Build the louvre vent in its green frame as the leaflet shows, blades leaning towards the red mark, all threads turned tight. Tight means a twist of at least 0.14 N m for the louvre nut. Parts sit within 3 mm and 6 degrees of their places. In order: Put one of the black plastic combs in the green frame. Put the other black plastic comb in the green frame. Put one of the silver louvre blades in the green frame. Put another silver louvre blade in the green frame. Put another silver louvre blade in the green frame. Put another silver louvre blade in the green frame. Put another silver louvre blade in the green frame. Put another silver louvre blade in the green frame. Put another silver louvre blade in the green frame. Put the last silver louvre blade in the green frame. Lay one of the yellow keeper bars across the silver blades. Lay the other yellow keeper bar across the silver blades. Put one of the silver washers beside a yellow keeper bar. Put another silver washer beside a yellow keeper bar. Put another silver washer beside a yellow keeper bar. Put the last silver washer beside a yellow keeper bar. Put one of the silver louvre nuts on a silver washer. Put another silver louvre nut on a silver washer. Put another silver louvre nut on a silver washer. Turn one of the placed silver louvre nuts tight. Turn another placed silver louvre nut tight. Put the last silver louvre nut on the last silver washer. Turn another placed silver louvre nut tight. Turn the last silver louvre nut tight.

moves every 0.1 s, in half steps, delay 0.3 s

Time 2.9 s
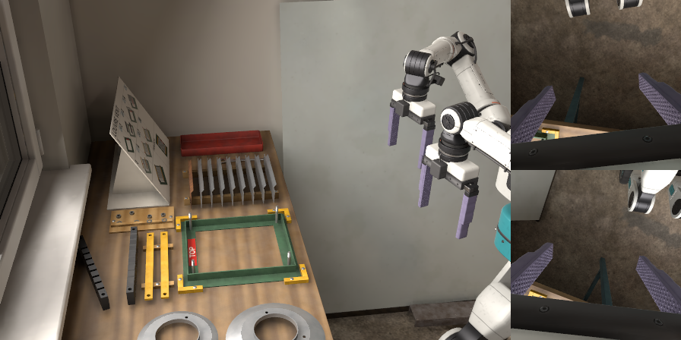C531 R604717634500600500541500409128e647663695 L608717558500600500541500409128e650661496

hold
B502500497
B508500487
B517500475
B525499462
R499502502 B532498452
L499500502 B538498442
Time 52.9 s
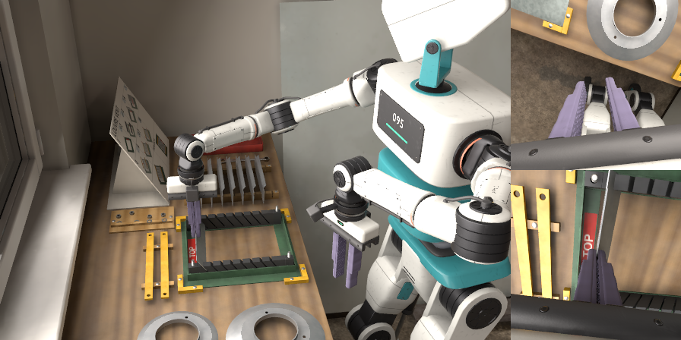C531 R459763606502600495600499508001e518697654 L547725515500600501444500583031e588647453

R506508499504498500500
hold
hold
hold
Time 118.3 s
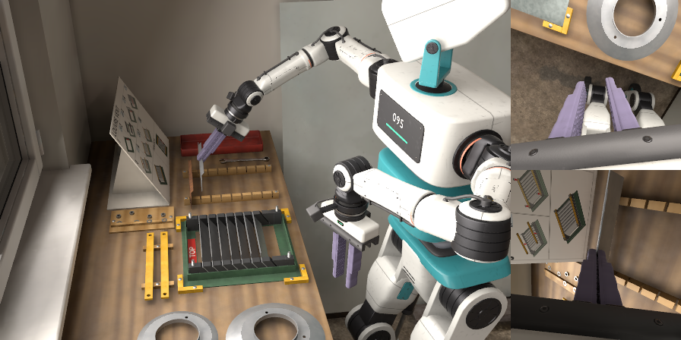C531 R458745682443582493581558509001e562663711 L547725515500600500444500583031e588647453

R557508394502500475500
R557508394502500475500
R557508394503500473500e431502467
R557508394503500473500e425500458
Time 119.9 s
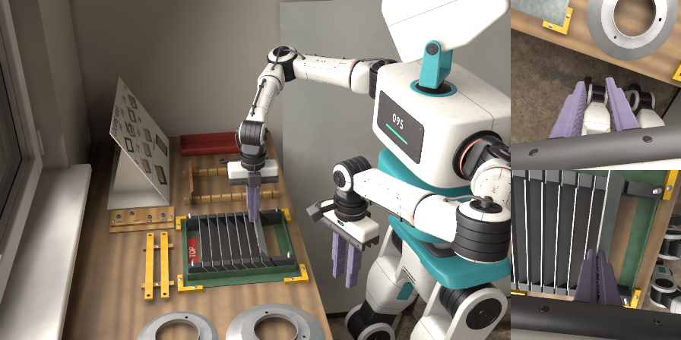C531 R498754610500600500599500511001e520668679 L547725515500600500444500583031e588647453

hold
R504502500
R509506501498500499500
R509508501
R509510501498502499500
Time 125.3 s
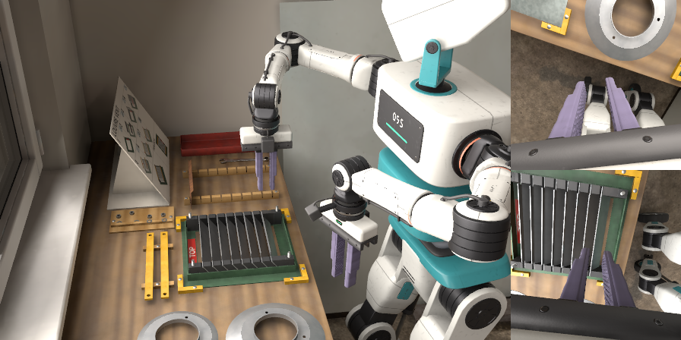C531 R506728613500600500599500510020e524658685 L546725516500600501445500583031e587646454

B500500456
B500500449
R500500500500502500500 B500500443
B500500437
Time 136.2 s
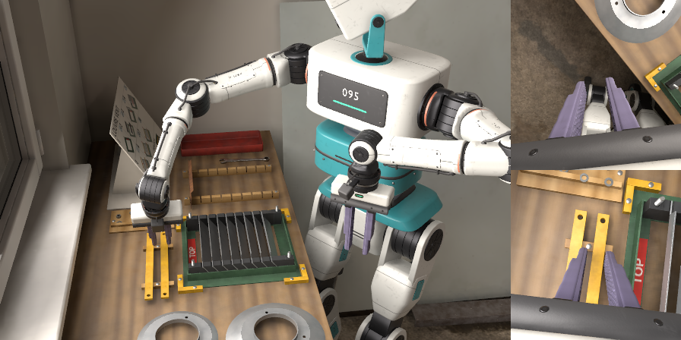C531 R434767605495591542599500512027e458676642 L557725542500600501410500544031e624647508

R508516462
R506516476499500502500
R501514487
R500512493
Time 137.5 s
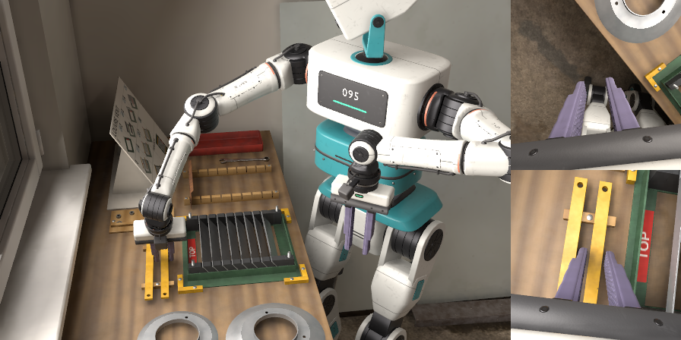C531 R437773595495591542599500512019e464681631 L557725542500600501410500544031e624647508

hold
R500494500
R500480500
R498458499
R500438500
R508428498499506502500e482456517
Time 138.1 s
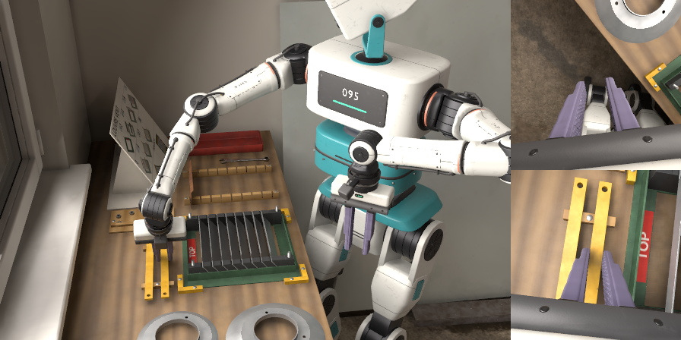C531 R437771595495591542599500512019e464681632 L557725542500600501410500544031e624647508

R520428494496516502500e484456518
R539446492494530501500
R556474486490544501500
R567494484489552502500
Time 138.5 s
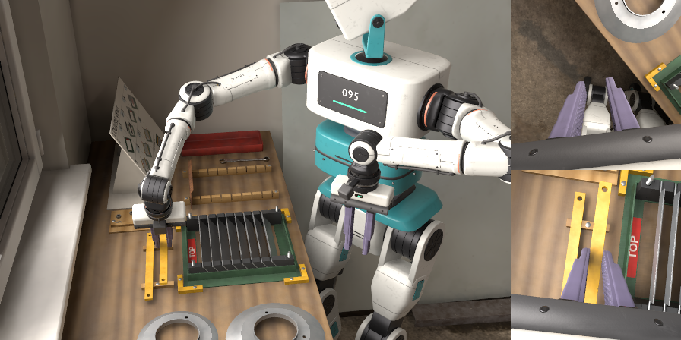C531 R439757594495591541600502507019e460672636 L557725542500600501410500544031e624647508

R567500484492556502500
R569502485493556500500
R570500484494556498500e494504520
R569498482494556498500e494500517
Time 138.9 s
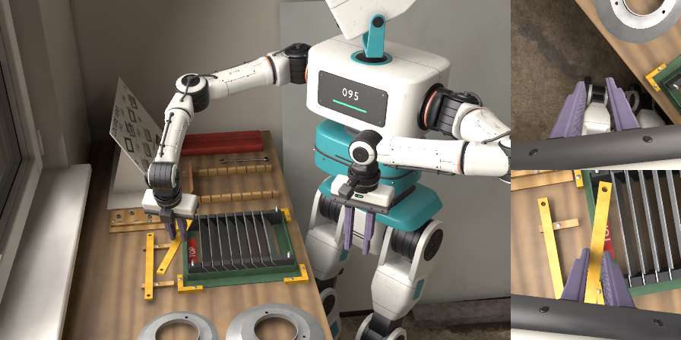C531 R452754591508594533595503470019e458672641 L557725542500600501410500544031e624647508

R567498484495556497500e494506520
R567498484499556494500e496508521
R567500484500556493500e496508517
R569498482503554492500
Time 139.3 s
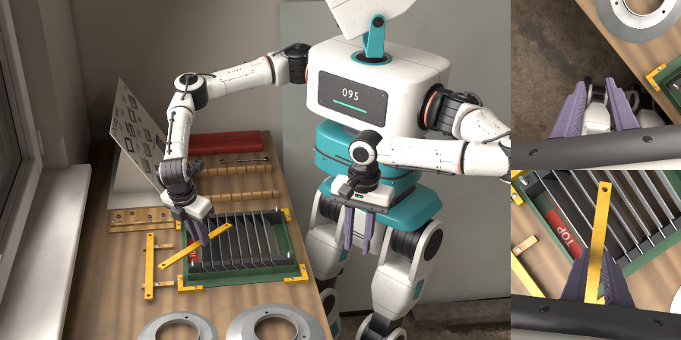C531 R467754588520595523574500433019e457673646 L557725542500600501410500544031e624646508

R569496482504554491500
R567498484504554491500
R562502485505550489500
R547508490505538492500
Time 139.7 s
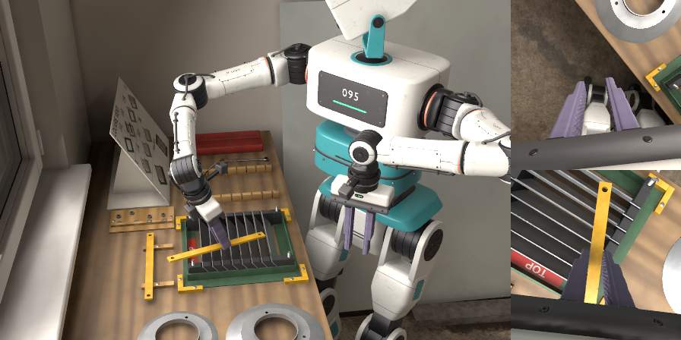C531 R482754585533593513540498408019e456675649 L557725542500600501410500544031e624647508

R525518495503520495500
R508518498501508498500
R503510499
hold
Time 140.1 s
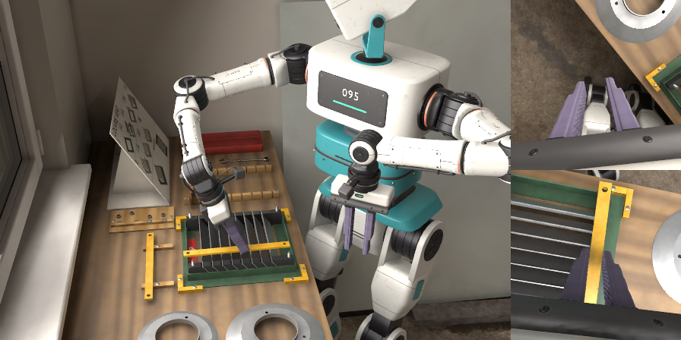C531 R493756582541591505513500401019e456678652 L557725542500600501410500544031e624647508

hold
hold
R503504499
R506508499
R506512499
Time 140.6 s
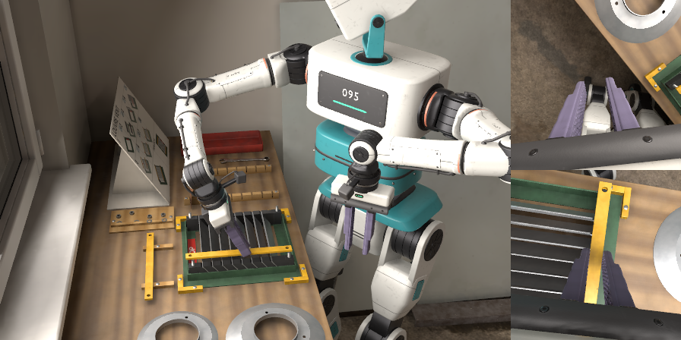C531 R493758582541591505511500401019e456679652 L557725542500600501410500544031e624647508

R503512499
R500512500
R499514502500500500500
R497516501
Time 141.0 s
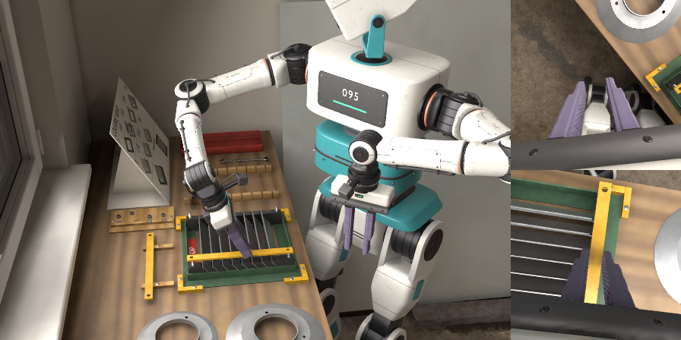C531 R494760582541591505512500401019e457680651 L557725542500600501410500544031e624647508

R498512499e501500498
R498506499e499494497
hold
hold
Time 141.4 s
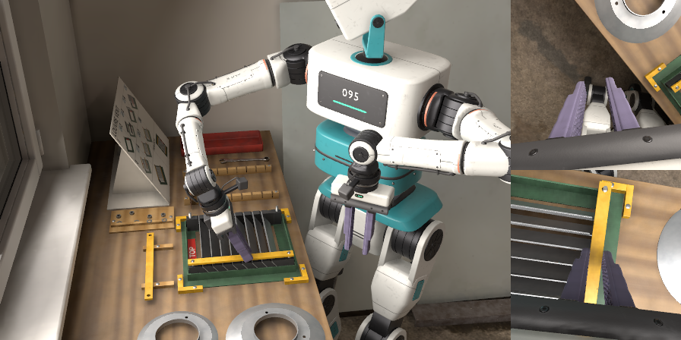C531 R494763582542591505512500401019e457681651 L557725542500600501410500544031e624647508

hold
R497500501500500500510
R497500501500500500507
hold
hold
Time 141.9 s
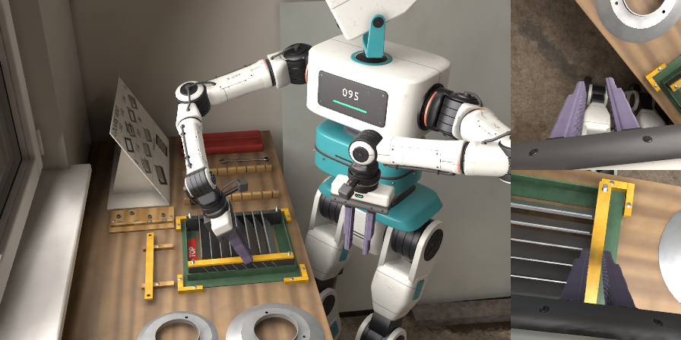C531 R494764582542591505512500401019e457681650 L557725542500600501410500544031e624647508

hold
hold
R502492501
R502478501
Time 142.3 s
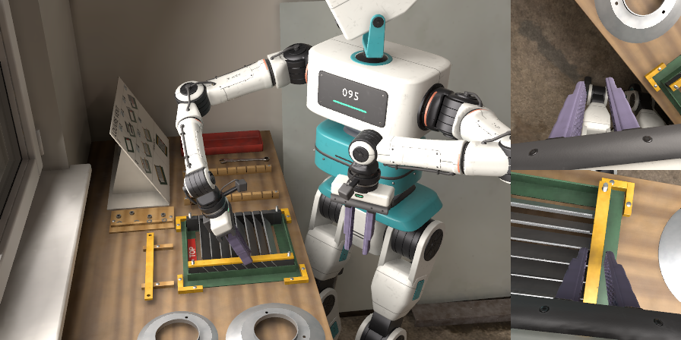C531 R494764582542591505512500401026e457681650 L557725542500600501410500544031e624647508

R489464498499504502500
R469458497501514503500
R439464494503530507500
R408482491505544510500
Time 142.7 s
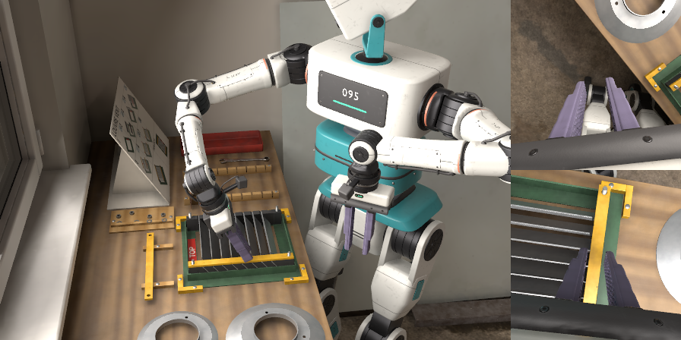C531 R493759582541591504511500401026e456679651 L557725542500600501410500544031e624647508

R387494487503554509500
R380496487502560508500
R377496487502560508500e496488517
R377496487500560507500e497484512
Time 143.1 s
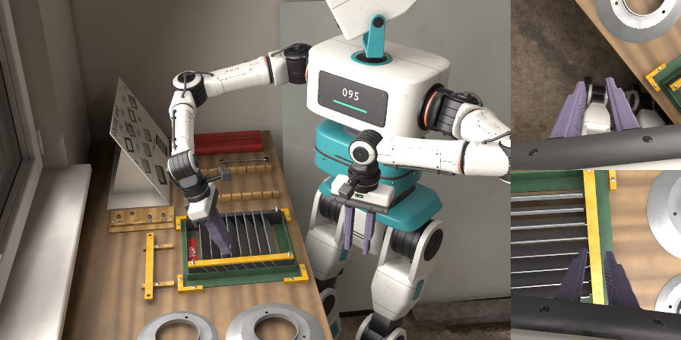C531 R475754580536593495480502402026e455675657 L557725542500600501410500544031e624647508

R377494487498560506500
R377494487497560505500
R393508488494564501500
R421532489491568499500
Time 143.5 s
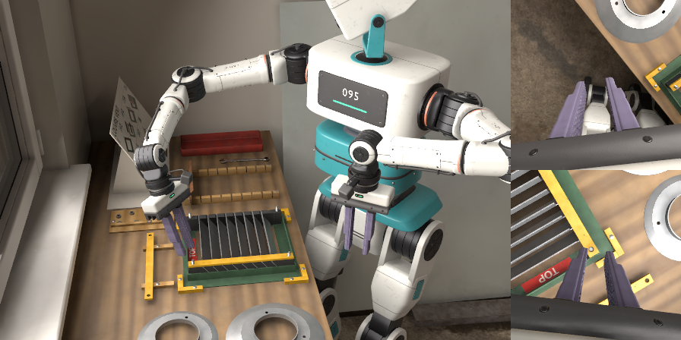C531 R451753577527595482443501418026e454673659 L557725542500600501410500544031e624647508

R453550491489568498500
R478556493488562497500
R494550494489550495500
R499536497493532496500e501508513
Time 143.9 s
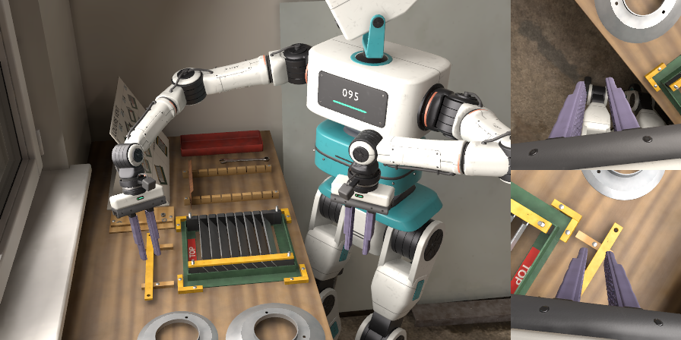C531 R430759574513593466408499461026e454677662 L557725542500600501410500544031e624647508

R501520498497516498500
R500506500497506501500
R502502501
R500500500500500500500
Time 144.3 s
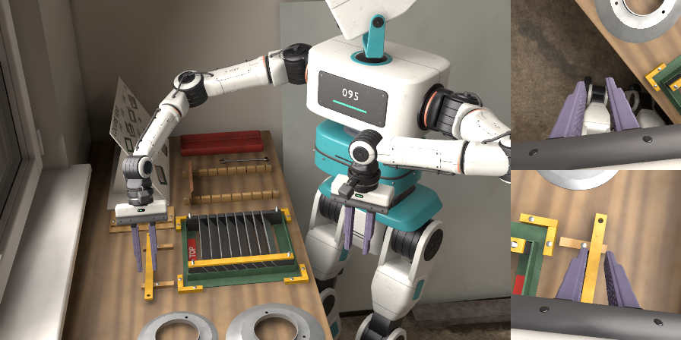C531 R429767573506591458401500487026e455679665 L557725542500600501410500544031e624647508

hold
hold
hold
R501504510
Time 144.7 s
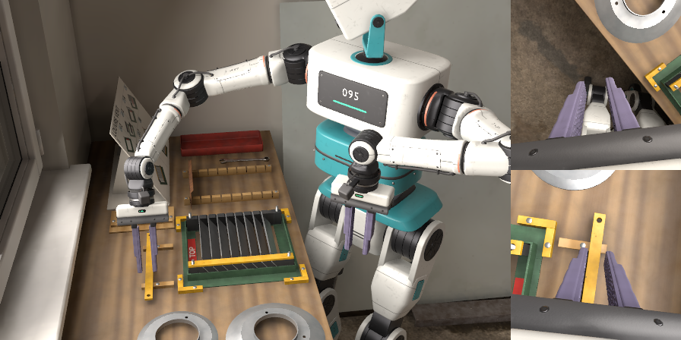C531 R429767573505591458401500488026e455679666 L557725542500600501410500544031e624647508

R500508522
R498512537
R498514544500502500500
R498516537
R498516525
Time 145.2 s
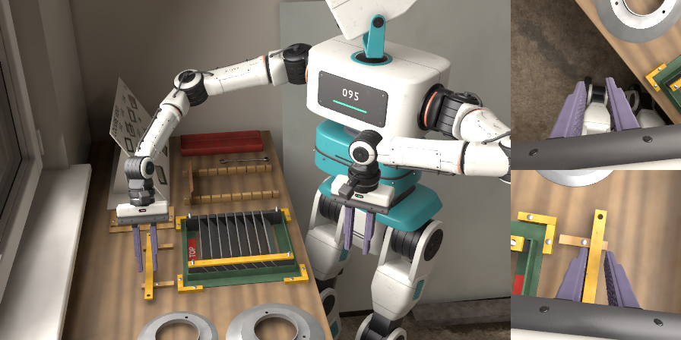C531 R429768577505591458401500488026e455679669 L557725542500600501410500544031e624647508

R499516513
R500514507
R501508503
R499502502
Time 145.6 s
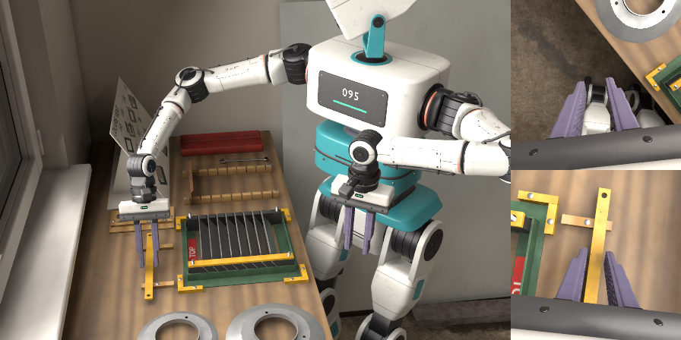C531 R428771583505591458401500489026e455680674 L557725542500600501410500544031e624647508

hold
hold
R500500500500500500474
hold
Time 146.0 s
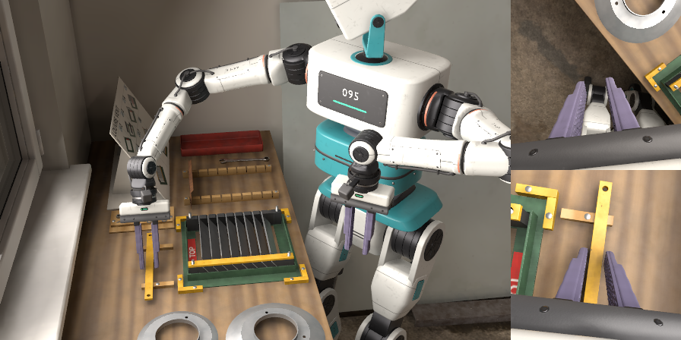C531 R428773584505591458401500489026e455681674 L557725542500600501410500544031e624647508

hold
hold
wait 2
R500492500
R500478500
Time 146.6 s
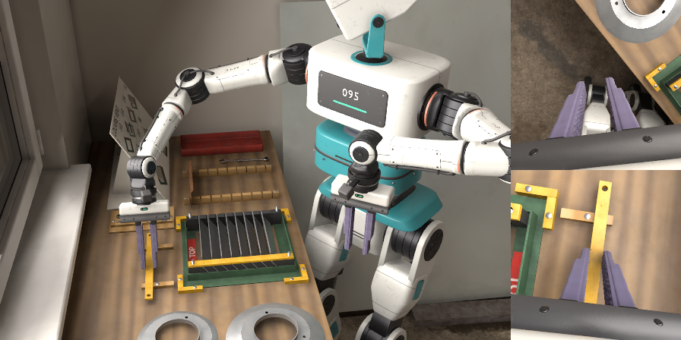C531 R428773585505591458401500489019e455681674 L557725542500600501410500544031e624647508

R499456497
R500438500
R507428507502494501500
R522430517503484502500
R540448533507470504500e501470532
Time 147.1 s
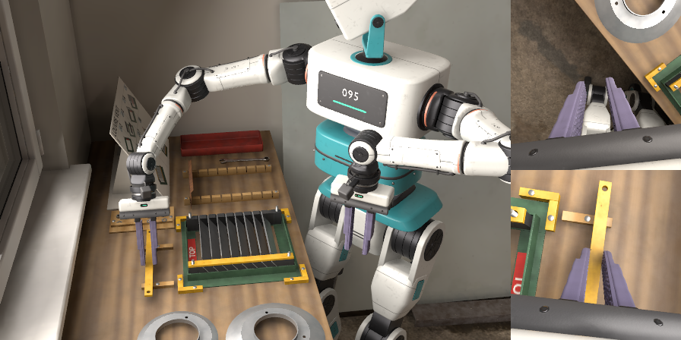C531 R428769584505591458401500489019e455679675 L557725542500600501410500544031e624647508

R560476551509454504500e504478534
R573496559509446504500e508486539
R577500562509444504500
R576500563509444501500
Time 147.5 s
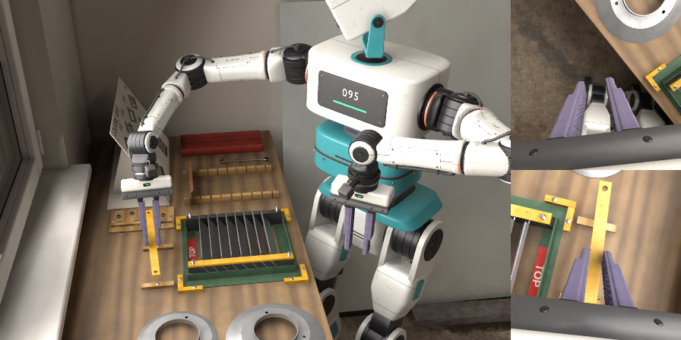C531 R434754590509592463404498472019e455671684 L557725542500600501410500544031e624647508

R576500563507444500500
R576500563506444499500
R576500563505442496500
R576500563503442492500
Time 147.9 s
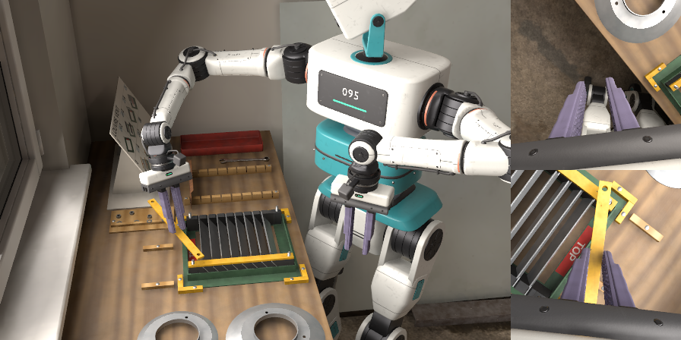C531 R451754604520595475424498435019e457670692 L557725542500600501410500544031e624646508

R576500563501444491500
R576498563500444493500
R576498563498444492500
R572498558498448489500
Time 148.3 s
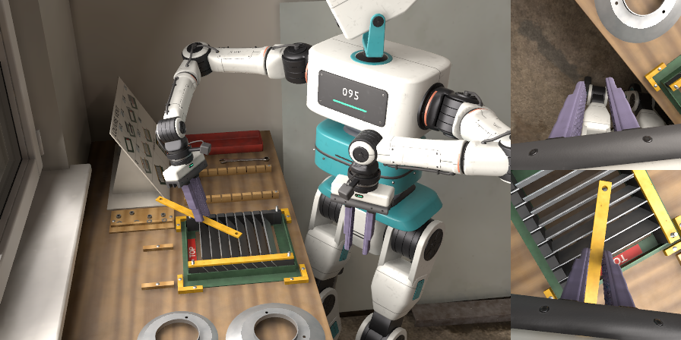C531 R465754616529595486454501411019e459669696 L557725542500600501410500544031e624646508

R565500554499454487500
R548508540499466490500
R525518521499482494500e498498499
R509520508499492497500
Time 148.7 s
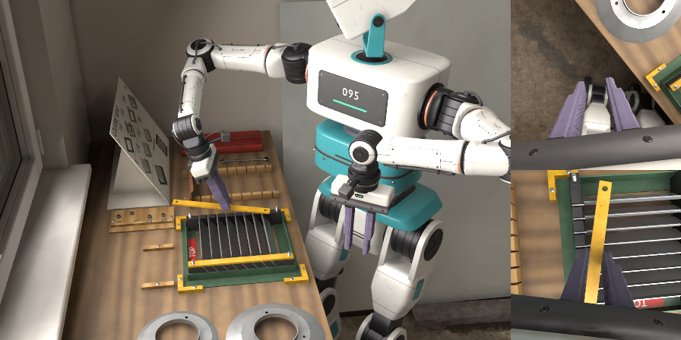C531 R483754631539592500499501400019e462669703 L557725542500600501410500544031e624646508

hold
hold
hold
R498506499
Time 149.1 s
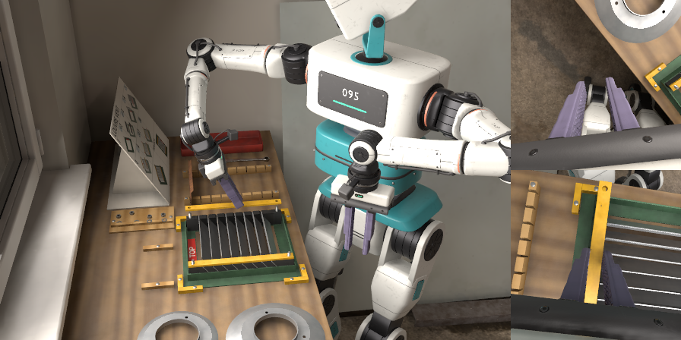C531 R488757636542590505512500401019e462669702 L557725542500600501410500544031e624647508

R498512499499502502500
R500512500
R500510500
R500512500
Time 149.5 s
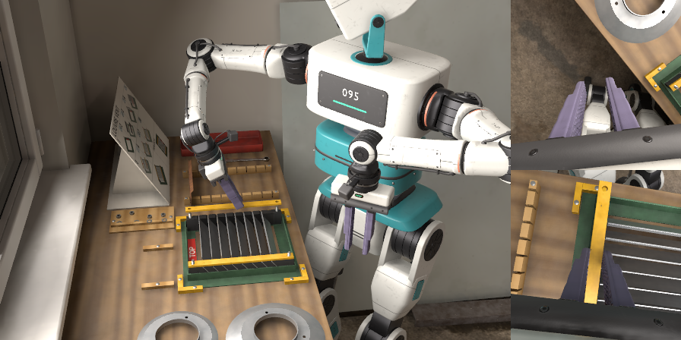C531 R488759636542590505512500401019e462670702 L557725542500600501410500544031e624647508

R500514500
R500514500
R498512499
R498506499
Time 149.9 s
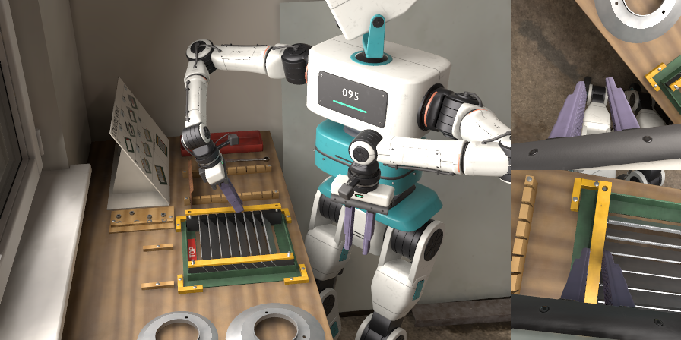C531 R488761636542591505511500401019e461670701 L557725542500600501410500544031e624647508

hold
hold
R500500500500500500510
R500500500500500500503
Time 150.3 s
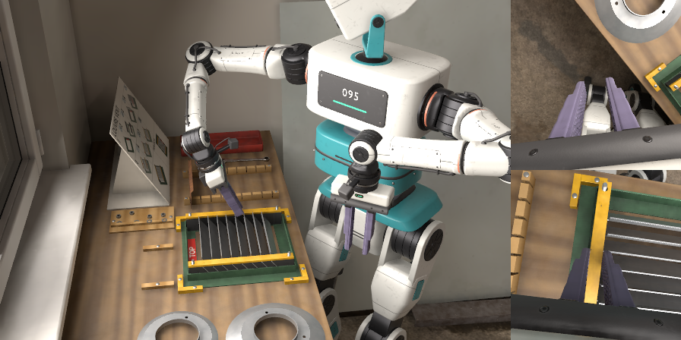C531 R488764636542591505511500401019e461671701 L557725542500600501410500544031e624647508

R500496500
R500482500
R496468500
R468466501
R436470506
R405482510
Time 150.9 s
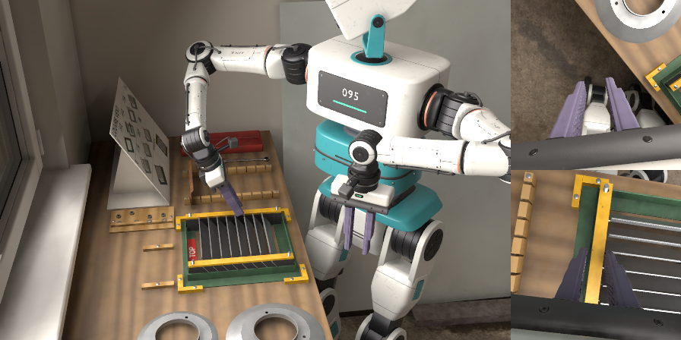C531 R487762636542591505511500401022e461671701 L557725542500600501410500544031e624647508

R386492510
R380498508
R379498510501500503500
R379498510
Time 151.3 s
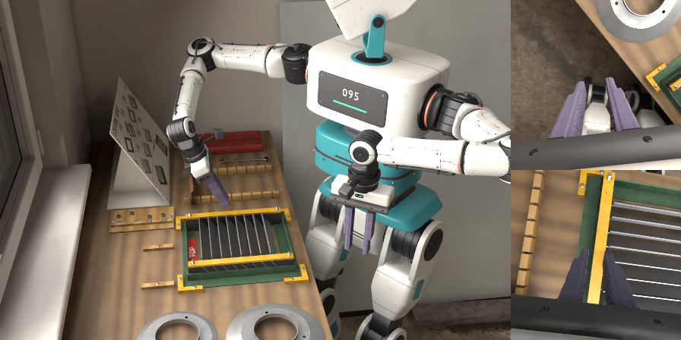C531 R471756637542591504511500401022e461669701 L557725542500600501410500544031e624647508

R382502509e478502445
R406524508
R435542505
R467548503501498506500
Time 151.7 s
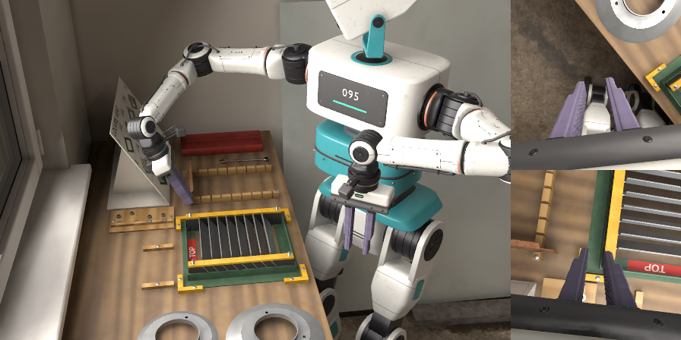C531 R445755639542591504511499401022e457670692 L557725542500600501410500544031e624647508

R490540501
R499524502
hold
hold
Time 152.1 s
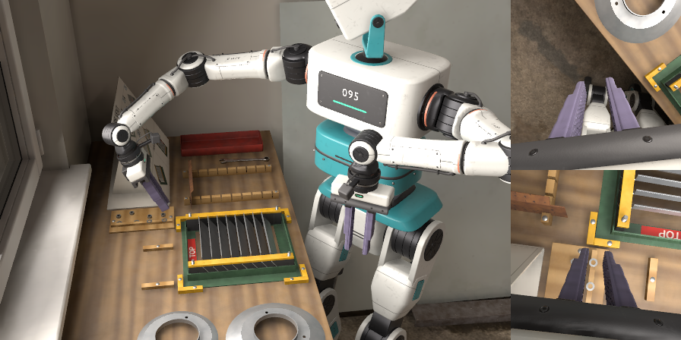C531 R433763639541591504511500401022e456674685 L557725542500600501410500544031e624647508

hold
R500512500
R501522498
R501528498
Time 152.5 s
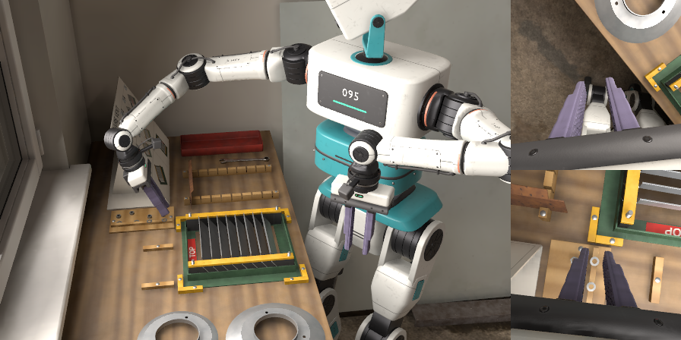C531 R433765640540592505512500401022e456674685 L557725542500600501410500544031e624647508

R503528499
R503522499
R500516500500500500500
hold
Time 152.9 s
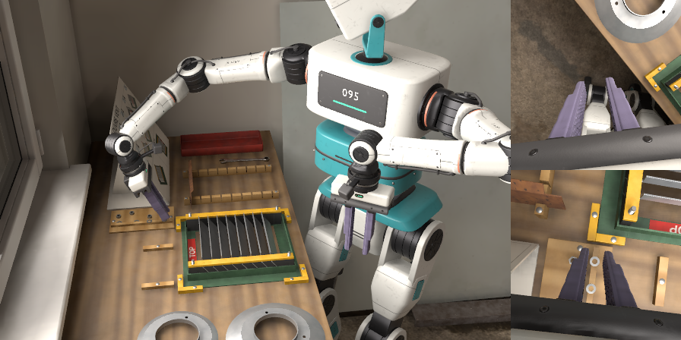C531 R433771640540591505512500401022e456677683 L557725542500600501410500544031e624647508

R500502500
hold
hold
R500500500500500500478
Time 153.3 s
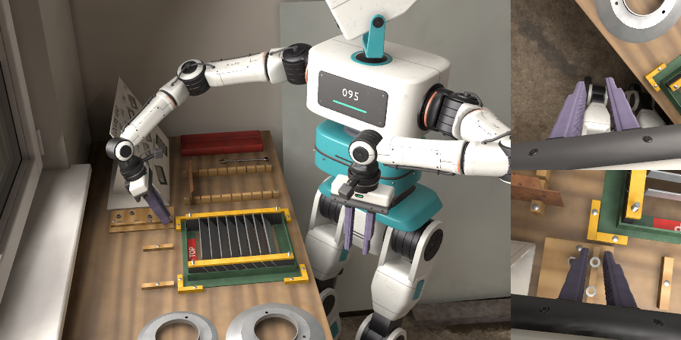C531 R434773639540591505512500401022e456678682 L557725542500600501410500544031e624647508

hold
hold
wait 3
R500498500
R500488500
